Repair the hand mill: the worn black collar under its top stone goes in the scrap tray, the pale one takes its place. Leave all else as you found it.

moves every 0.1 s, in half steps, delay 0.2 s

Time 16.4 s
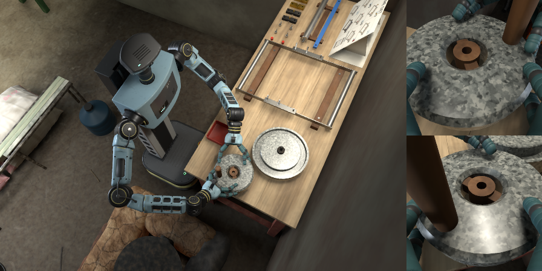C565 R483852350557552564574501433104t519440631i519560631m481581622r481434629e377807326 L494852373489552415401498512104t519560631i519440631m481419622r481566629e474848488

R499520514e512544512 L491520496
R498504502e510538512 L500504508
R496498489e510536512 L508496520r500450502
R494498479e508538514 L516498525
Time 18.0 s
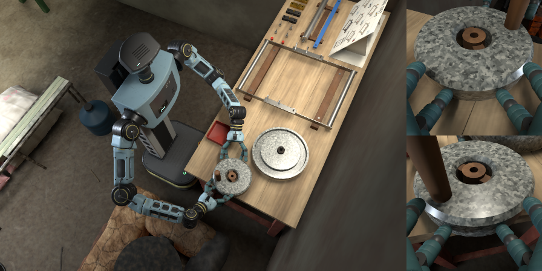C565 R479859340556551565576500435104t519440631i519560631m481535634r481463635e377819330 L498858381488551415401499513104t519560631i519440631m481465634r481538634e474849496

R501490504m500516498r500484497 L503490507t500489500i500512500m500501497r500499497
R500478502m500515497r500487497 L505474519500496500500m500501497r500495498
R502464500r500491498 L512452533504492499500t500489500i500512500r500492499
R502452500500500498500m500507498 L524432545508488500500t500489500i500512500m500507499r500491499
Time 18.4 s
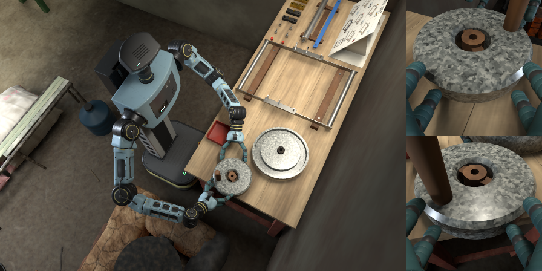C565 R480858341556550566576500435104t519440631i519560631m481551633r481447633e377819330 L498858381488550414401499514094t519555631i519445631m481454633r481551632e474849497

R504450499 L545422551510484500500t500489500i500512500m500503499r500490499
R502454498 L566418551512480502500t500489500i500511500m500504500r500496500
R502464500 L587422545514476503500t500496500i500505500m500504500r500495500e548464493
L603432536516474503500m500502500e551458479
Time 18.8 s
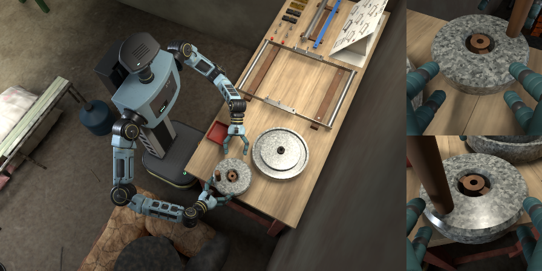C565 R480851340556550566576500435104t519440631i519560631m481560631r481441631e377817329 L503847388494554416400499506066t519541631i519459631m481460631r481540631e479845500

R500490502 L616446524518472501500t500494499i500510499m500512499r500487499e553452467
L624458513518472501500t500498500i500502500m500502500r500498500e552446459
L628472502518472501500t500493499i500511499m500510499r500490499e550444450
L630484492518472501500t500501500i500497500m500497500r500504500e546440441
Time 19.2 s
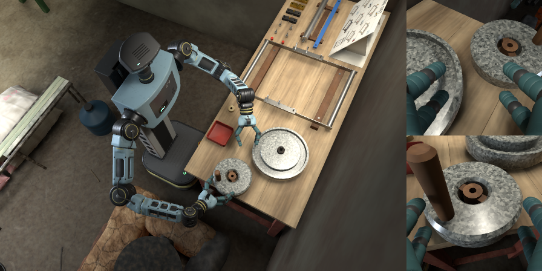C565 R480848340557550566576500435104t519440631i519560631m481560631r481441631e377816329 L520837393505561421400498492054t519536631i519465631m481465631r481534631e488838496

L626496479516474501500r500503500e541440434
L620508469514476499500e534438427
L599518460513478498500t500502500e522444425
L574524455511482498500
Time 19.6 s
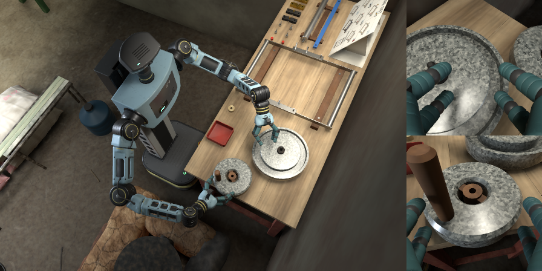C565 R481848340557550566576500435104t519440631i519560631m481560631r481441631e377816329 L542835391515569429403498477053t519535631i519466631m481466631r481534631e495828486

L544532459
L522538471504494499500
L509544485502496498500
L503548494
